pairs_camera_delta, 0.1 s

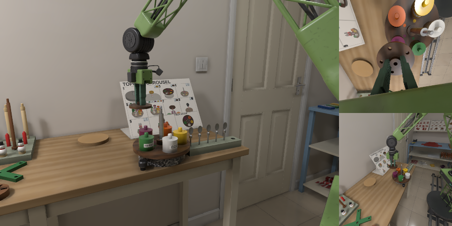R -114 -31 892, 0 97 23, 60 18 -78, 24. Base. Camera 376, 0 -97 -23

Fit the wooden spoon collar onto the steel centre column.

position x=+33 y=-19 z=+0 rotation rx=+0.0 ry=+0.1 rz=-0.3 grip=-24 | base forward=+0 left=+0 turn_left=+0.0
